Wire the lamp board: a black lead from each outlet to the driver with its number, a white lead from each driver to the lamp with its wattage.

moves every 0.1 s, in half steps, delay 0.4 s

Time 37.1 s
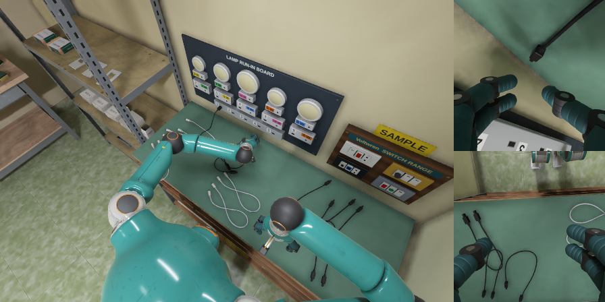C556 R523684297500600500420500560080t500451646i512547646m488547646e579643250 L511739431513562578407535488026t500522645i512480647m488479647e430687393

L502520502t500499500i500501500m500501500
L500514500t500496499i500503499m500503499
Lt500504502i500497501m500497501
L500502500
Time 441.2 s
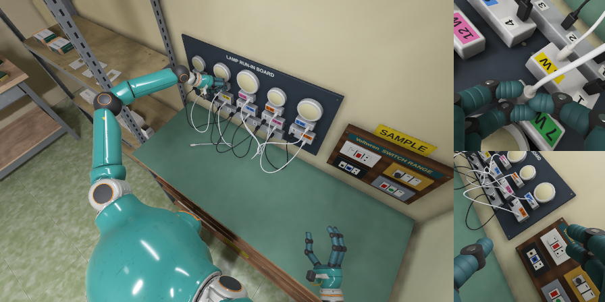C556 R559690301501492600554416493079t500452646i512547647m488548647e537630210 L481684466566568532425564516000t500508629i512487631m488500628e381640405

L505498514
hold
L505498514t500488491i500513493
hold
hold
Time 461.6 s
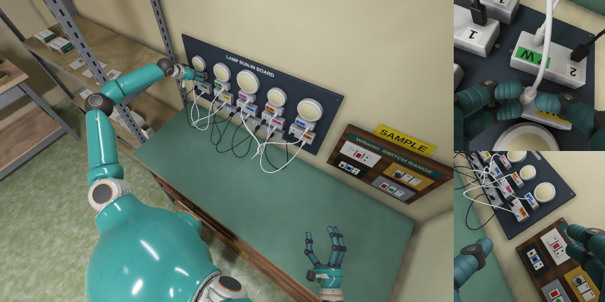C556 R559690302501492600554416493079t500452646i512547647m488548647e537630210 L452684487544572553412522542008t500513630i512487630m488488631e373639403

Li500507496
L502498500t500495496i500505497m500503498
L504496500t500496498i500506498m500500501
L506496504
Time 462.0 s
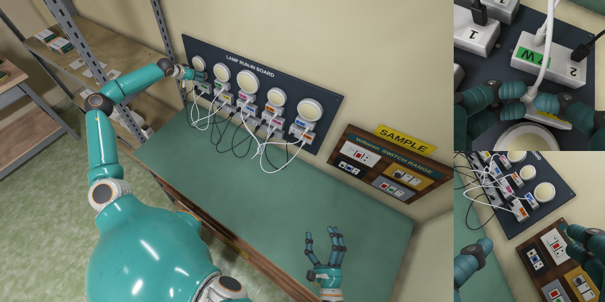C556 R559690302501492600554416493079t500452646i512547647m488548647e537630210 L452684487544572553412523542004t500511629i512489630m488492629e373639403

L508496507
L507498509t500494497i500507497m500501500
L509498509t500493496i500508496m500503499
L509498511t500491495i500509495
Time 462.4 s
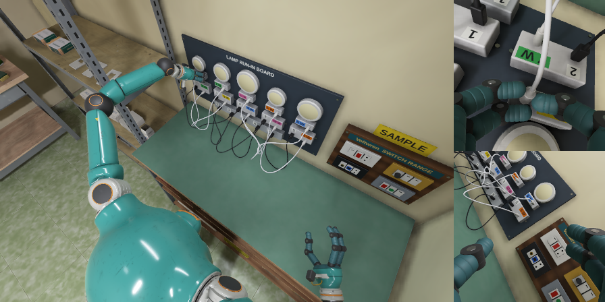C556 R559690302501492600554416493079t500452646i512547647m488548647e537630210 L453684488544573553412523542002t500511629i512489630m488495628e374639403

L509498511t500490495i500511495m500503499
L509496509t500489494i500511495m500503498
Li500512494m500503498
hold
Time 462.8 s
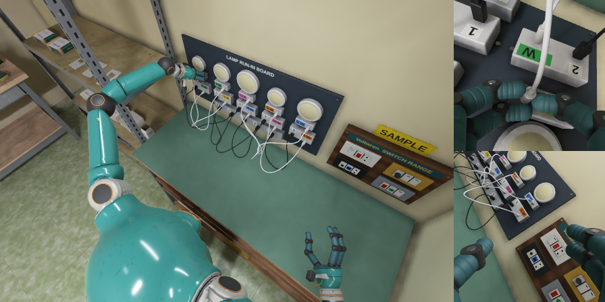C556 R559689301501492600554416493079t500452646i512547647m488548647e537630210 L453684489544573553412522542001t500511628i512489630m488497627e376640404

hold
L504498502
L498500498t500492495i500510495
L498500498t500497499i500504499m500501500
L498500498t500501500i500499500m500499500
Lt500503500i500498500m500498500
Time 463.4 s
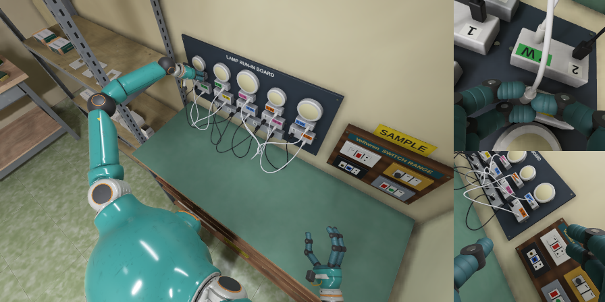C556 R559689301501492600554416493079t500452646i512547647m488548647e537630210 L453684489544573553412522542000t500510629i512489630m488499626e375640404

L500502500t500504500i500497500m500496500
Lt500505500i500496499m500495500
Lt500506500i500494500m500488503
Lt500504500i500497500m500488503
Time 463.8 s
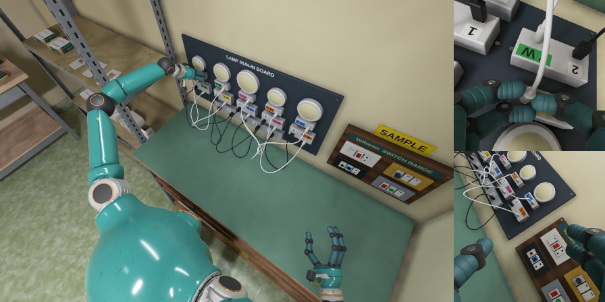C556 R559690301501492600554416493079t500452646i512547647m488548647e537630210 L453683488544572553412523543001t500511629i512488631m488499626e374640404

Lm500490503
Lm500494502
L500498500t500503500i500498500m500494502
L496492494t500504500i500497500m500492502
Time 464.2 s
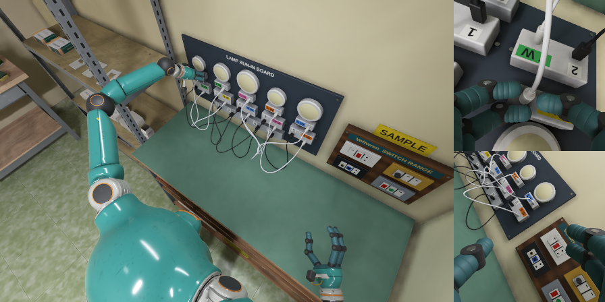C556 R559690302501492600554416493079t500452646i512547647m488548647e537630210 L453684488544572553412523542013t500517629i512483630m488491627e374640404

L491484487m500492502
L483474479t500502501m500496501
L476468470m500499500
L465456458m500501500e452480475
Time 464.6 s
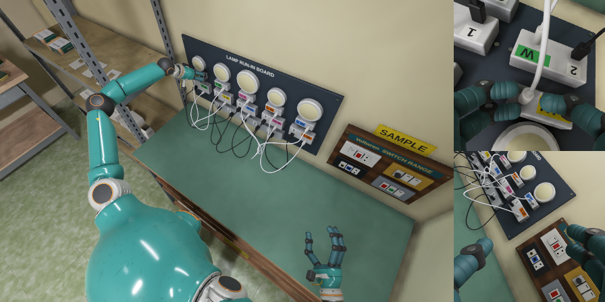C556 R559690302501492600554416493079t500452646i512547647m488548647e537630210 L452683488544572553412523542020t500520629i512482630m488483629e373639403

L457448449
L459452449
L467464458m500501500
L482480477
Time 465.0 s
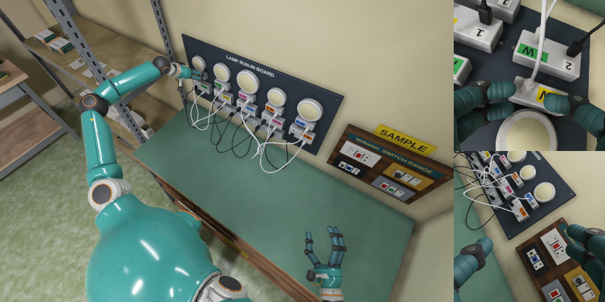C556 R559690302501492600554416493079t500452646i512547647m488548647e537630210 L448677483544572553412522543027t500522630i512480630m488478631e365636399

hold
hold
hold
hold
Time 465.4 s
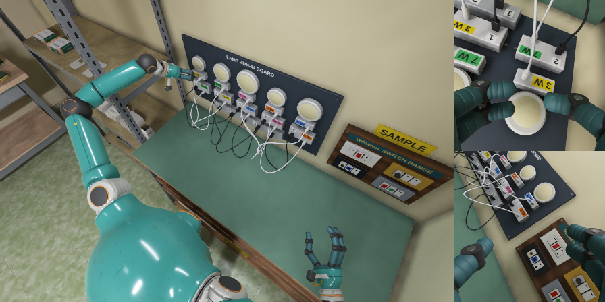C556 R559690302501492600554416493079t500452646i512547647m488548647e537630210 L440667473544572553412522543026t500522630i512480630m488479631e356636395

L484502477498500500500t500508500i500491500m500492500
L467504452496500502500t500509500i500490500m500490500
L457508431494502504500m500492500
L454514417489504507500
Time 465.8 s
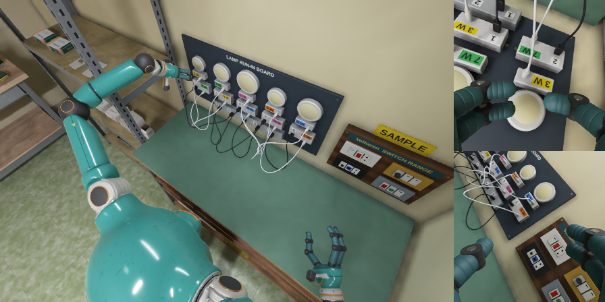C556 R559690302501492600554416493079t500452646i512547647m488548647e537630210 L440667473544572553412522543026t500522630i512480630m488479631e356636395

L456522411487506511500
L460526409485508511500
L462532407483508513500
L466536407483508513500
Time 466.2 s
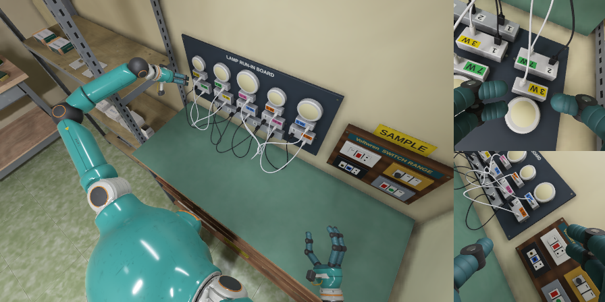C556 R559690302501492600554416493079t500452646i512547647m488548647e537630210 L432669461543575550412522542043t500531630i512470630m488470631e345639389

L470540408481508515500
L474540408481508517500
L478542410479508517500e485518489
L480542416479510519500
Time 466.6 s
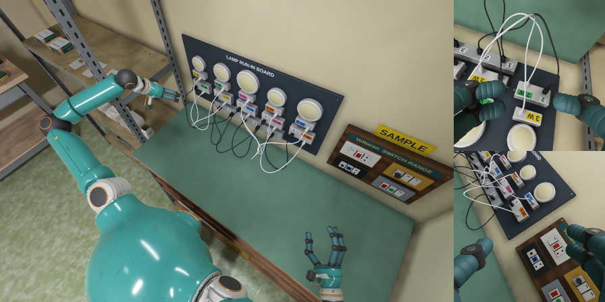C556 R559690302501492600554416493079t500452646i512547647m488548647e537630210 L423675440538583540413519545045t500532630i512470630m488470631e335645382

L485534433481510519500
L491526451483508517500
L498514474489504509500
hold
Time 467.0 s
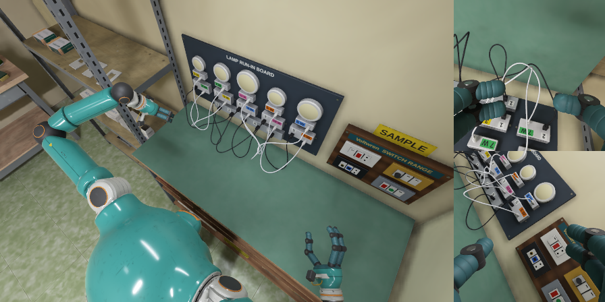C556 R559690302501492600554416493079t500452646i512547647m488548647e537630210 L417684420529592525413515548045t500532630i512470630m488470631e331648379

hold
hold
hold
hold
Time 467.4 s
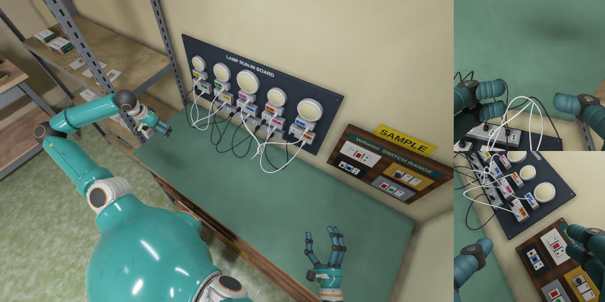C556 R559690302501492600554416493079t500452646i512547647m488548647e537630210 L415689411521596515414511551045t500532630i512470630m488470631e332647380

hold
hold
hold
hold
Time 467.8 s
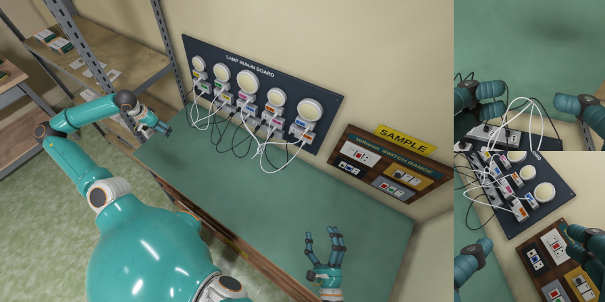C556 R559690302501492600554416493079t500452646i512547647m488548647e537630210 L415689411521597515414511551045t500532630i512470630m488470631e332647380

hold
hold
hold
hold
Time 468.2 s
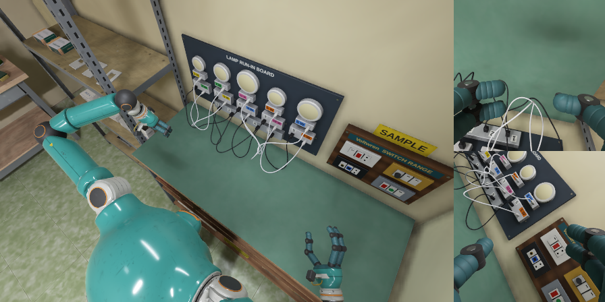C556 R559690302501492600554416493079t500452646i512547647m488548647e537630210 L415689411521597515414511551045t500532630i512470630m488470631e332647380

done
